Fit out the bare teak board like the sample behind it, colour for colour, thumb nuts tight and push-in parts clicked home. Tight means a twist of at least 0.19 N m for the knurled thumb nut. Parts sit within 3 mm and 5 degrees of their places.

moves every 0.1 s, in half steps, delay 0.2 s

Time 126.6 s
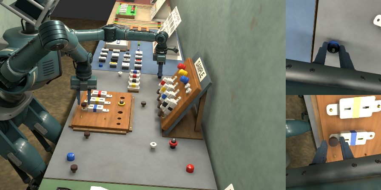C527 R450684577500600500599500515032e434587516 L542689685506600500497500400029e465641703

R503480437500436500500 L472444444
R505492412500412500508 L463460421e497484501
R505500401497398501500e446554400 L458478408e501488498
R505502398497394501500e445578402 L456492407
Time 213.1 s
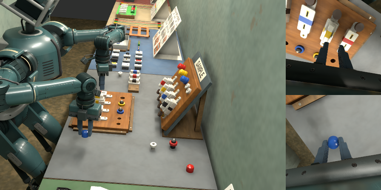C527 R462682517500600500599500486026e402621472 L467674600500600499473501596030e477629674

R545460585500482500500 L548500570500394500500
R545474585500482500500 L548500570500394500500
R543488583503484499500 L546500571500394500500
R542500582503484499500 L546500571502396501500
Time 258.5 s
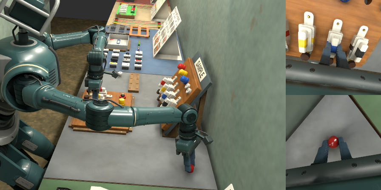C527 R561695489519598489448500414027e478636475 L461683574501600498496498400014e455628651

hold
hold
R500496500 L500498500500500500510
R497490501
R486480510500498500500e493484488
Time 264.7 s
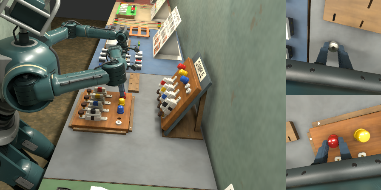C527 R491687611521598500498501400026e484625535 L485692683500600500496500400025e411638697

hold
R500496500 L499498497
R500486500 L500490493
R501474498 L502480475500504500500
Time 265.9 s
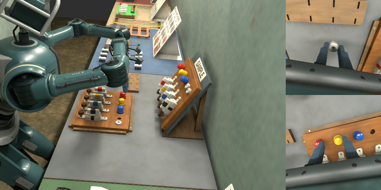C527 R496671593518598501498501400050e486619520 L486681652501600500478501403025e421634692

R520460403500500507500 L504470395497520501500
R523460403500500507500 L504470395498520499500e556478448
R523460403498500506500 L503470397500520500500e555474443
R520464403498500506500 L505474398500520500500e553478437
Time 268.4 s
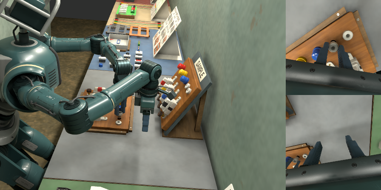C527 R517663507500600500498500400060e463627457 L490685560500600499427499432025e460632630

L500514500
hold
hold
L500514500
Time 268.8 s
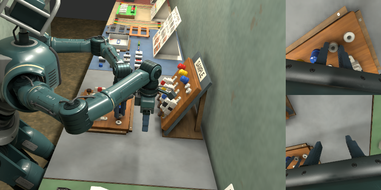C527 R517663507500600500498500400060e463627457 L490689560500600499427499432025e460634630

L500526500
L500526500
L499528502502500501500
L499530502
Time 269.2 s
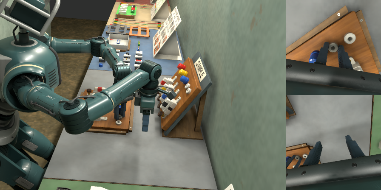C527 R517663507500600500498500400060e463627457 L490691560500600499427499432025e460635630

L499528502
L499518502
L499506502
L499500502
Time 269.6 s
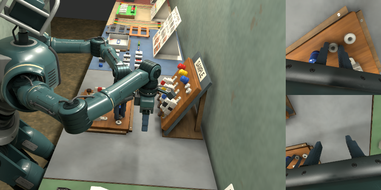C527 R517663507501600500498500400060e463627457 L490691560500600499427499432025e460635630

L499496502
hold
hold
L500496500500500500510
L500496500500500500509
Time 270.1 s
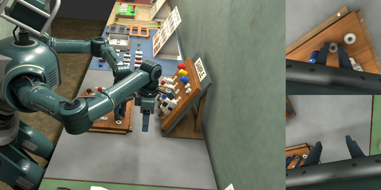C527 R517663507500600500498500400060e463627457 L490691560500600499426499432025e460635630

hold
hold
L500494500
L500486500
L500476500
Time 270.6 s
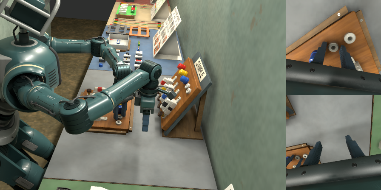C527 R517663507500600500498500400060e463627457 L490690560500600499426499432034e460635630

L500466500
L501458503
L498458506e498472503
L495460523500500500526
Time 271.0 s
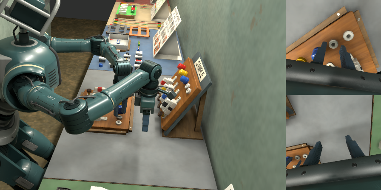C527 R517663507500600500498500400060e463627457 L490685560500600499426499432034e460633630

L488460547
L483458573
L479458589
L477460597
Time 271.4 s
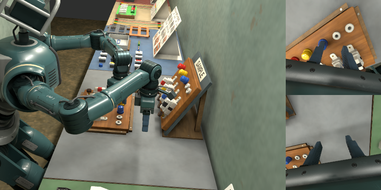C527 R517663507500600500498500400060e463627457 L488676566500600499426499432048e459627636

L476460599e466478585
L476460599
L476462599
L477472597e448484579
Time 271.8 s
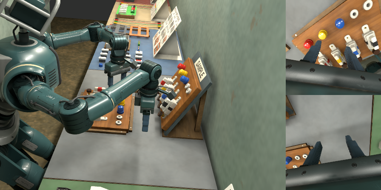C527 R517663507500600500498500400060e463627457 L484667587500600499426499432060e453624655

L477486597e441480576
L476496599e437494574
L476500599e435506570
L477504597
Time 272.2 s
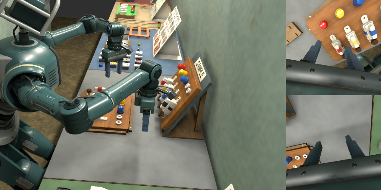C527 R517663507500600500498500400060e463627457 L478661608500600499426500432060e441620673

L479510594
L482514579
L487514556
L492508531
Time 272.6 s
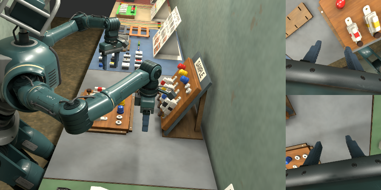C527 R517663507500600500498500400060e463627457 L473661630500600499426500432060e426623687

L497504512
hold
hold
hold
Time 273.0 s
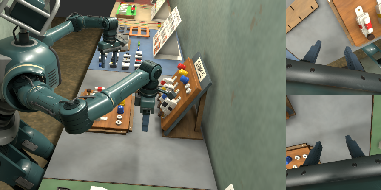C527 R517663507500600500498500400060e463627457 L471663638500600500426500432060e420626692

hold
hold
hold
hold
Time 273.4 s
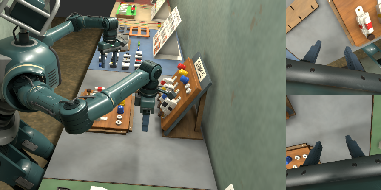C527 R517663507500600500498500400060e463627457 L471664638500600500426500432060e420626691

hold
hold
hold
hold
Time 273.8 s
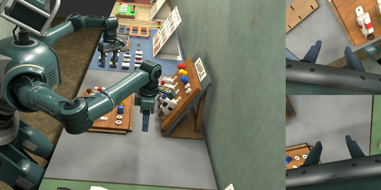C527 R517663507500600500498500400060e463627457 L471663638500600500426500432060e420626691

done
